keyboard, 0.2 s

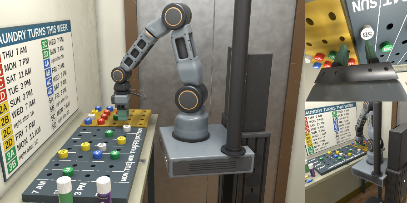R -137 460 1288, 0 100 0, -9 0 -100, 45. Base. Camera 540, 0 29 96, 100 2 0

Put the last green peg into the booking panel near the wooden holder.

> a14 r1 w35
